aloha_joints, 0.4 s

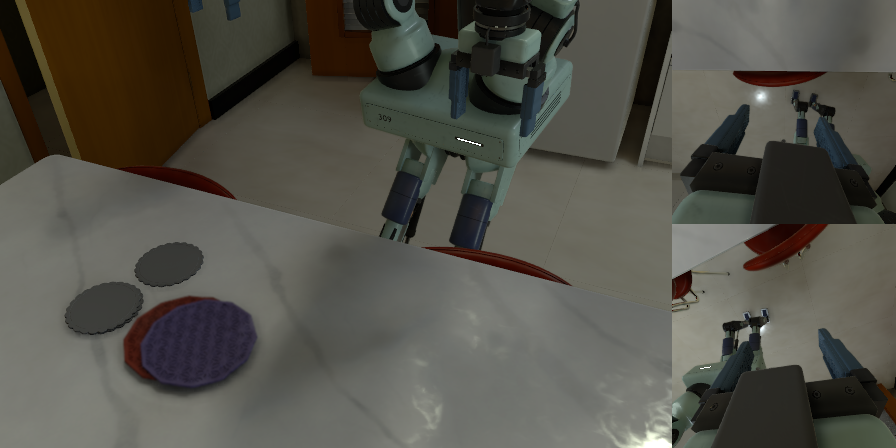R joints 4 -8 -5 96 -19 80 -8, 272 -342 288, 0 0 -100, 0 -100 0, 94. L joints -1 3 1 96 -21 74 4, 333 272 243, 0 0 -100, 0 -100 0, 94. Torso joints 281. Camera 1081 605 659, -61 -52 -59, -61 79 -7
[-0.010, 0.056, 0.013, 1.673, -0.366, 1.283, 0.078, 1.00, 0.064, -0.131, -0.081, 1.680, -0.336, 1.396, -0.145, 1.00, 0.281]

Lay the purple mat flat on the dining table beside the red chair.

[-0.011, 0.059, 0.013, 1.663, -0.365, 1.300, 0.076, 1.00, 0.065, -0.128, -0.079, 1.670, -0.335, 1.410, -0.146, 1.00, 0.291]
